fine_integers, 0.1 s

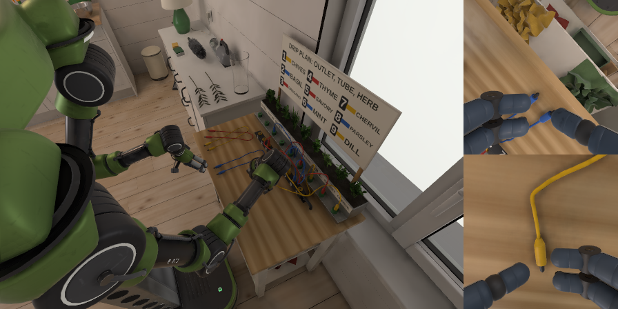R 465 51 797, -7 -2 -100, 22 -98 0, 18, tips 0 -18 129, 12 17 130, -12 17 131. L 272 211 839, 44 -21 -87, -52 73 -44, 17, tips 0 18 130, 12 -17 130, -12 -17 130. Base. Camera 243 -390 1608, 18 62 -77, 92 -38 -9
46512,5109,79692,31118,3440,-1148,1806,0,-1819,12947,1151,1684,13032,-1152,1708,13051,27158,21111,83942,-9065,25776,-5086,1740,0,1770,12954,1152,-1681,13039,-1152,-1679,13036,0,0,0

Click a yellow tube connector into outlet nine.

46521,5092,77327,31135,3431,-1102,1797,0,-1767,12919,1152,1662,13028,-1152,1638,13047,27147,21111,83944,-9067,25775,-5091,1759,0,1800,12902,1151,-1694,13031,-1151,-1691,13028,3,23,1
